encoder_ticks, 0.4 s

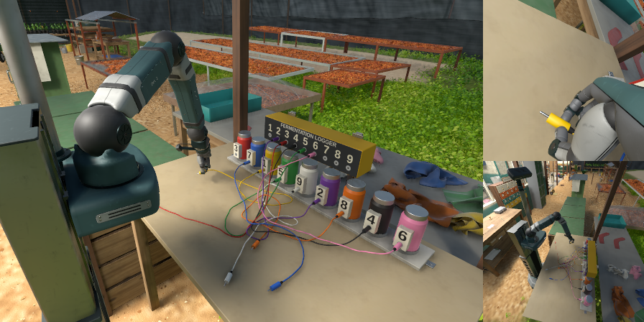R joints -42 60 99 -5 -11, 455 372 896, -6 -21 -98, 61 77 -20, 1, tips 18 35 105, 19 57 107, 7 45 63. Torso joints 820. Base. Camera 5 -672 1540, 46 76 -46, 85 -52 0
1566,2728,3178,1993,1921,1,18,35,105,19,57,107,7,45,63,820,0,0,2048

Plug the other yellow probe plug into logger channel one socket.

1523,2707,3279,2009,1691,0,21,55,93,23,38,93,7,45,62,820,0,0,2048
